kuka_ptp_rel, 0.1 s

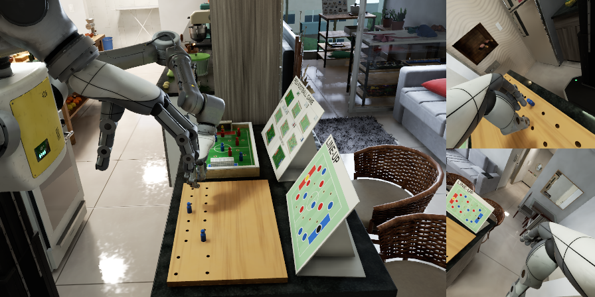R joints 11 117 16 112 107 -70 32, 519 -475 483, 0 0 -100, 100 0 0, 104, tips 9 -10 133, 25 112 135, 7 113 135, -11 113 131. L joints 84 55 -90 114 117 -44 -50, 526 72 107, 0 1 -100, 34 94 1, 22, tips 15 -31 135, 25 -69 135, 7 -70 135, -11 -44 71. Torso joints 919. Base. Camera 642 -943 730, -2 89 -45, 100 0 -5

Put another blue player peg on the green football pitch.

R: PTP_REL {A1 -0.02, A2 0.00, A3 -0.03, A4 0.10, A5 -0.06, A6 0.06, A7 0.09}
L: PTP_REL {A1 -0.10, A2 -1.66, A3 -0.30, A4 0.15, A5 -0.92, A6 0.55, A7 0.79}
L: GRIP(21.9)
